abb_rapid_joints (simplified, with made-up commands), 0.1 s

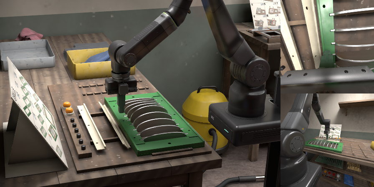R joints -5 42 84 0 55 95, 577 -19 931, 0 0 -100, -100 -1 0, 0. Torso joints 469. Base. Camera 968 1551 1625, -26 -89 -36, -96 28 0
MoveAbsJ [-5.2,41.5,83.9,-0.2,54.6,94.7], v10, fine, tool0;
g_MoveTo 0.0;
Set_torso [469.1];
Set_base [0.0,0.0,0.0];

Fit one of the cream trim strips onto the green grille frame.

MoveAbsJ [-5.0,43.3,80.5,0.3,59.4,94.2], v150, fine, tool0;
g_MoveTo 18.0;
Set_base [0.2,-0.1,0.0];
